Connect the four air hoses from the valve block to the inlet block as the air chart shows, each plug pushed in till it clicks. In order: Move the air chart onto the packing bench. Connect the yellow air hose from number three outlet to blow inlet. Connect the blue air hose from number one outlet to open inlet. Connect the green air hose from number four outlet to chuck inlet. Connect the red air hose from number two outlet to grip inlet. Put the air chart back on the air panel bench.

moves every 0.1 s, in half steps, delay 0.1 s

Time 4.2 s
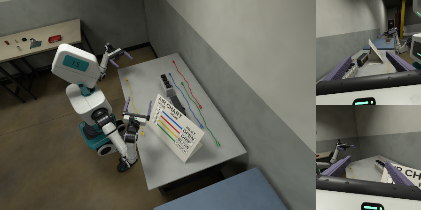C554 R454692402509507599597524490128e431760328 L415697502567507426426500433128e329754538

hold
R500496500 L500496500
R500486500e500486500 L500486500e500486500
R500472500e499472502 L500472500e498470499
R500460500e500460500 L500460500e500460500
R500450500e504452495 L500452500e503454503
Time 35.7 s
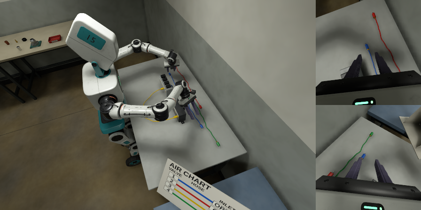C554 R551750399537579450423496436048e489680371 L507750534494591542599499517048e440678528

R549550482510528498500 L490552554494474500500
R541542485508522500500 L492544544496478500500
R522524493504512500500 L497526524498488500500
R506508498502502498500 L500508508
hold
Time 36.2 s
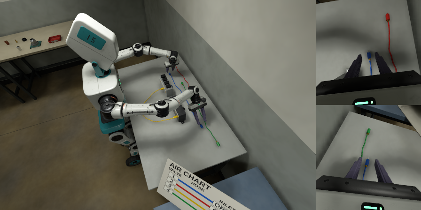C554 R561761395526582449412499453048e489687380 L505761545486593535593500536048e440685527

hold
R502520500500502500493 L500520500500500500491
R504540498500506500489 L500540500500500500486
R504544498 L500544500
R504536498500502498487 L502538500500502498485
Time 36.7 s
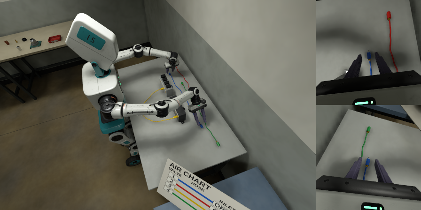C554 R561766394525582449411500455048e489691383 L505767545486593535593500535048e441688526

R500532498 L500534500
R500528498 L500528502500500500500
R502516500 L500516500
hold
hold
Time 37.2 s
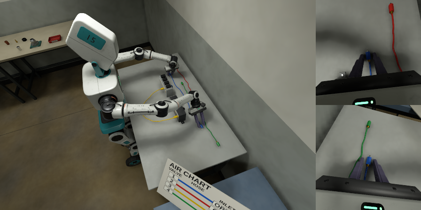C554 R562773394526582449410500456035e488695385 L505773545487593536594500535033e441692525

R500500500500500500465 L500500500500500500466
hold
hold
hold
hold
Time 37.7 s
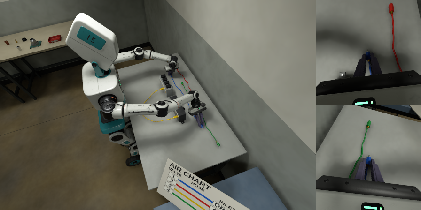C554 R562773394526582449410500456017e488695385 L505773545487593536594500535016e441692525

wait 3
R500470500 L500468500
R500436500 L500436500
R500418500 L500418502
R500416500 L498416500
R498416498498496500500 L494414498502504500500
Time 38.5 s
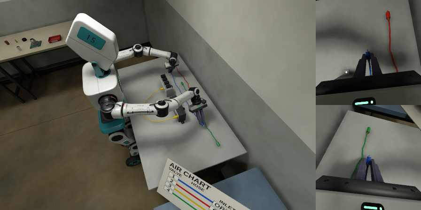C554 R562759394526582449410501455017e489686380 L505759545487593536594500535016e439683529

R494418496496490498500 L488414492504510502500
R488428490494480494500 L477418481506520502500
R484440487494472492500 L469426473508530502500
R479448485492468494500e487458427 L465434471510534502500
R476452487492468494500 L465438469510534502500
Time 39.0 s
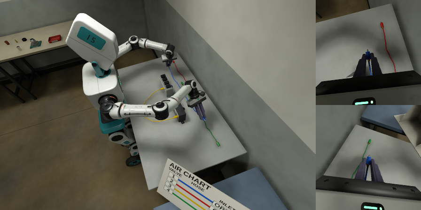C554 R559739392540578452420503440017e488673363 L499737541494590543599498516016e432668538

R468460489492468496500 L467444469508534502500
R460466491492468500500 L467448469506534502500
R450472494492468504500 L469452469504534500500
R440478496492470508500 L473458469502536498500e465468521
R430486497492470510500 L475464469500536498500
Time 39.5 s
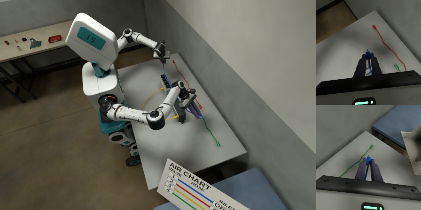C554 R548729390555574461443499418017e481668346 L490722532511587548598498482016e422658545

R422492499491470514500 L475468469498534498500
R418496501491470516500e475490461 L477472469498534496500
R416500505493470516500e475488465 L477476469498536496500
R416506511493470516500 L477486469498536498500
R421512519493470516500 L477498469498534500500
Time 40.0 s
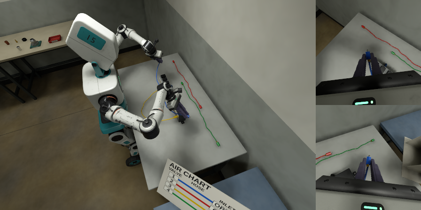C554 R526727390556578473471488405017e474666334 L483714523530586541586494450016e412655552

R429522529498470512500 L477516469496534502500
R434530542500470510500 L477534471496536504500
R442540556504470508500 L477552471498536506500
R450548566506470504500 L477568473500534506500
R459556577510470502500e525516533 L477586473500534508500e489536516
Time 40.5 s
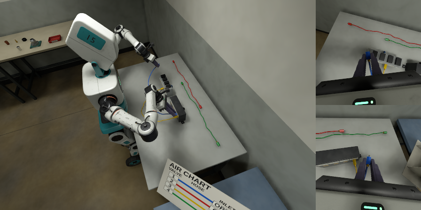C554 R507735401555583489501486401017e476669336 L477723515539588527564495424016e406662558

R465562583512470500500e527520539 L479598475500532510500e498536512
R469562587514472501500e528528543 L479602477500532512500e502540508
R471562585514474501500e526536545 L479600477500530512500e504546508
R479558571510476500500e521536539 L485590481500524508500e506540504
R492554556508482498500e515532529 L494578488500518506500e508534502
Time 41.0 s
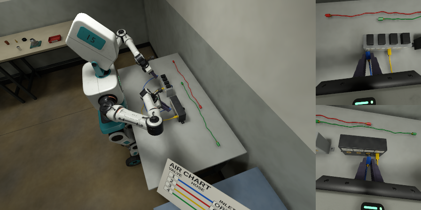C554 R498752424555583512527496404017e484676348 L471750508537592516539500408016e407673560

R511550536506490498500 L508564496500510504500e512530496
R521544517 L516548503e510520498
R518526507 L512526502
hold
hold
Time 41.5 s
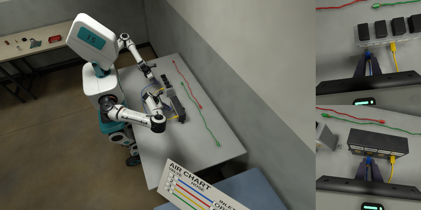C554 R501763431555582518533498406017e485682352 L473763508535593513533501406016e410678559

hold
R508498502 L510498504500502500500
R516496505502500502500 L518496507
R518496505 L520498509
R520498507 L520500507
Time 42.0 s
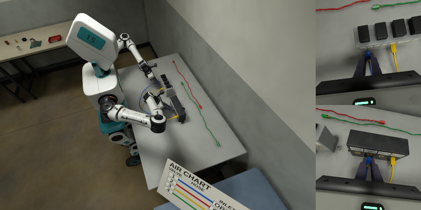C554 R502762432554582518533499406017e485681351 L475763508535593513532501405016e410678558

R526498509 L524498509
R528498509 L528498511
R528498509 L528498511
R522498507 L522498509
R508498502 L508498504
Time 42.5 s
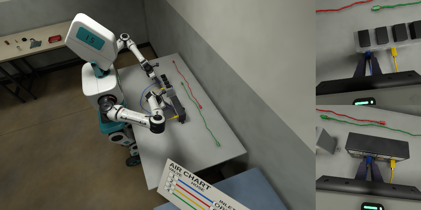C554 R504762432552583518533500406017e485681351 L477763509534593512532501405016e411678558

R500498500 L500498500
R498498500 L498498500
hold
hold
R502498500 L502498502
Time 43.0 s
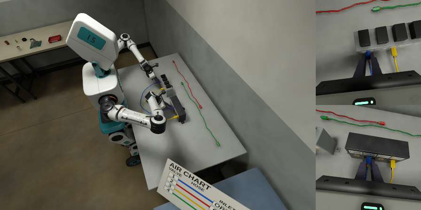C554 R504762432554582519533500406017e485682351 L477763509535593513532501405016e411678558

R504498502500502498513 L504498502500500500513
hold
R504498502500500500500 L504498502
hold
hold
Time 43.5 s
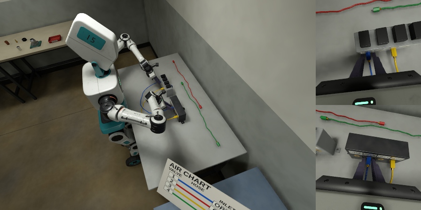C554 R505762433554582518533500406030e485681351 L478763509535593513532501405029e411678558

hold
R496498498 L498496498
R486478493 L490474496
R476454491e494474492 L482452495
R470446491e496466494 L478442493e484466505
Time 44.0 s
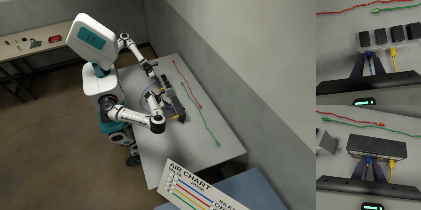C554 R502757431554582519533500406030e484679350 L476757509536593513532501405029e409676559

R472450491e494472494 L480444493
R486470493e496484496 L490468496
Re498496498 L496494500
hold
hold
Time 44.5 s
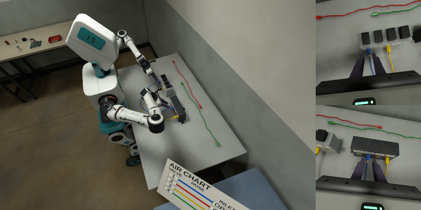C554 R498750430554582518533500406030e483675348 L473750508535593513532501405029e407672559

R525488477496506496497 L514476493502496498497
R554478452494510494491 L529452485502494496500
R570474437492514492500e478484453 L535440479504494496500
R577472429492514492487e472486451 L539438479506494494500
R581478429494512492500e468494445 L547450484504496494490
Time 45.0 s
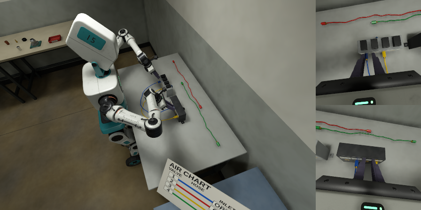C554 R513744417560580509524493403017e478672339 L480737504538591518537503407026e414665554

R583488429496508494500e466504447 L553466486502498494500
R585498433500504498500e464508449 L558488492502500492500
R584510437504500500500e464514453 L562508496500502490500
R584518441508494502500e462518453 L566524500500504490500
R582524443510492504500e469516465 L568534503500506490500
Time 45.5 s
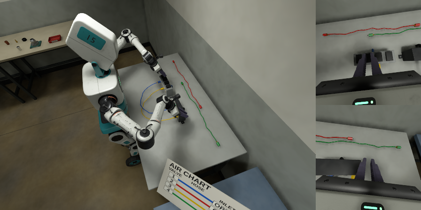C554 R536745399561579509522494403017e468675325 L497735502544588519536501407016e422666548

R580526441510492502500e477514475 L570540503500506490500
R580528441508490502500 L570542503498506490500
R578528439508492498500 L570544499500506492500
R576528435508492492500 L572546495502504492500
R575530431507494484500 L573548487502500492500
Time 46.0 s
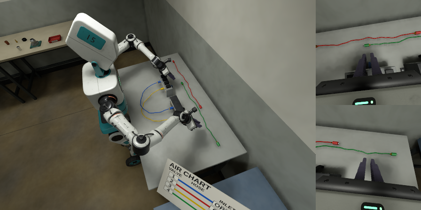C554 R559753382559578520530502405017e464679321 L517747502551584517532499405016e430674542

R571532429505496480500 L571548483502498492500
R560530434503496480500e502514500 L565544484502498492500e536530451
R550524446503496482500e506510504 L553538486502498492500e532524455
R529512471500498488500 L530522491
R508504490
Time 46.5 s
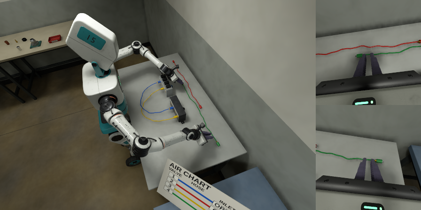C554 R574760366570567524533500406017e465682321 L532758498555581520534500406016e439682530

hold
R500500500500500500500
hold
hold
R526514511 L522520509
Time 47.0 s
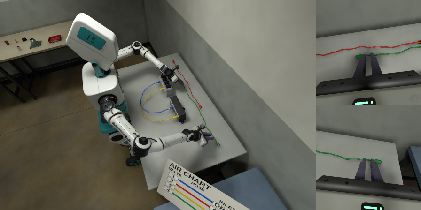C554 R574760366570567524533500406017e465683321 L532758498556581519534499406016e439682530

R551528520 L543540516502500500500
R559538522 L549550518
R551538516 L543546516
R530536507500500500500 L526542509500502500500
R508534500 L504538502500502502500
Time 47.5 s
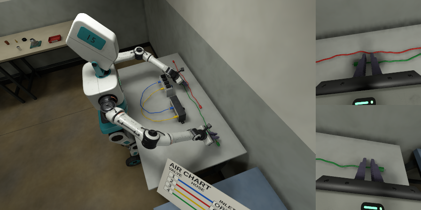C554 R586769370570567525534500406017e476689334 L543770502555581520533500406016e442691522

R484522491 L480526493496500512500
R467506485 L462512487491498524500
R453500482 L449504482489500532500
R449502482 L443506480489500536500
R449502482 L441504480487500536500
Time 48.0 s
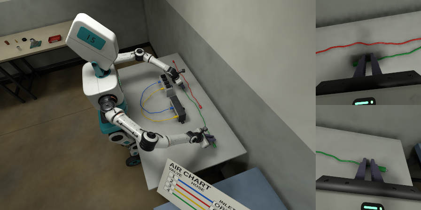C554 R577772367570567525533500406017e470687327 L533773499536592513534501406016e443692521

R451496484500500502504 L443498478487500534504
R464468489502504502500 L458472486491496526500
R480446491502510502513 L476444495495490516513
R494458492500520502500 L488456502498478506500
R502484492502532504519 L494482508500468502509
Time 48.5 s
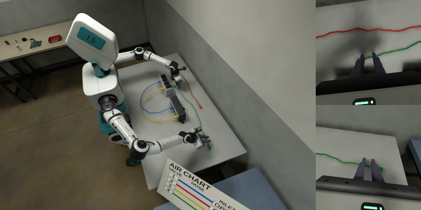C554 R569764363571568519525501403030e461686318 L523765495517598508542500409029e444687520

R508494490502536504500 L496494510502464500500
R506494490502538504509 L498494508502464500510
R504494490502538504500 L496494508502464500500
R504496490502536504500e527494525 L496494508500464500500
R504496490502536504500e527496527 L496494510500464498500
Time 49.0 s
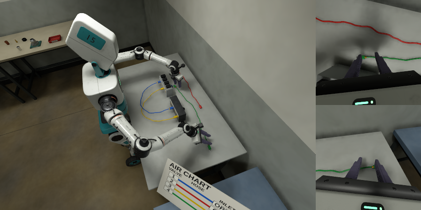C554 R570763360571571495489503401048e466687323 L521764498512598514571501429048e445686517

R502494490502538504500e527502529 L496494508502464498500
R500498490500538506500 L496496508502464500500
R502498490500536504500 L496496508502464500500
R502498492502536504500 L496496508502464500500
R500496492502536504500 L494494508502464500500
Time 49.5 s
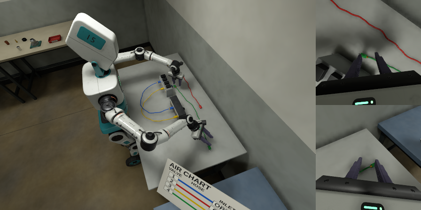C554 R571761358562574472455503411048e474688332 L520763500507598519591501458048e446685514

R498496490502538504500 L494496508500464498500
R498498492502538504500 L494498508500464498500
R500498494500536506500 L496498508502464500500
R498498492500536506500 L496498506502464500500
R498498492502536504500 L494498506500464500500
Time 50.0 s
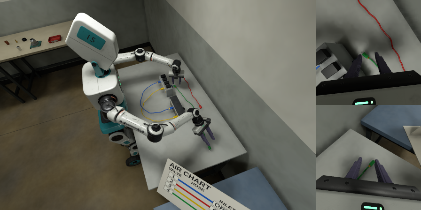C554 R571761355544577453426502433048e482689345 L519762502501598521600500493048e447686510

R498498494502536504500 L494498506500464500500
R498498494500532504500 L494498506502468500500
R498500496500528502500 L496498506502474500500
R498500498500516500500 L498498502500486500500
R500498500500504500500 L500500500500496500500
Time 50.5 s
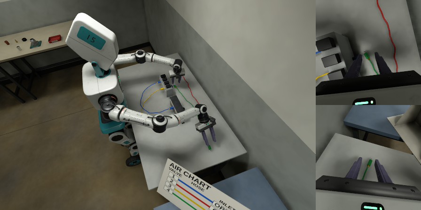C554 R570761354528578445411500455048e486691358 L517761504496598521598500519048e448686506

hold
hold
R498520494500502500496 L496520496500492500495
R496540488500506500492 L492540490500486500492
R496544488500506500500 L492546490500488500500
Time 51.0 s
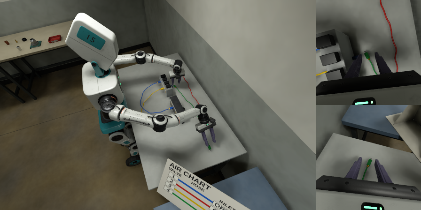C554 R570765353526578444410500457048e486693359 L516766502494598521597500525042e448689504

R498538492500504500490 L494540496500492498496
R498532494 L496536498500496498500
R500530498 L496544498
R504520498 L496548498
hold
